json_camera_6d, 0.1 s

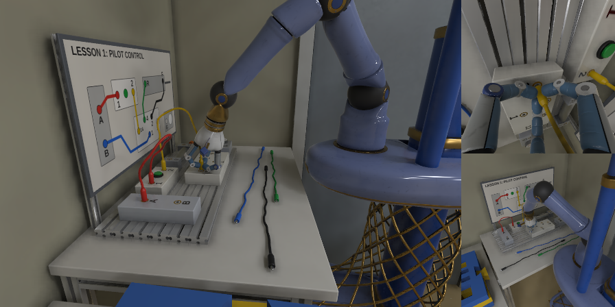R -92 44 825, -29 81 52, -75 -53 40, 10, tips 0 -10 129, 13 7 131, -13 6 131. Base. Camera 378, -1 -95 -32
{"arm": {"position": [-0.092, 0.044, 0.825], "rotation": [-0.595, 0.270, -0.757, -0.749, -0.527, 0.401], "gripper": 0.010, "thumb": [0.000, -0.010, 0.129], "index": [0.013, 0.007, 0.131], "middle": [-0.013, 0.006, 0.131]}, "base": [0.000, 0.000, 0.000]}

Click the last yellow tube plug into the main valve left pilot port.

{"arm": {"position": [-0.092, 0.046, 0.825], "rotation": [-0.595, 0.272, -0.756, -0.750, -0.524, 0.402], "gripper": 0.014, "thumb": [0.000, -0.012, 0.130], "index": [0.014, 0.008, 0.131], "middle": [-0.014, 0.006, 0.131]}, "base": [0.000, 0.000, 0.000]}
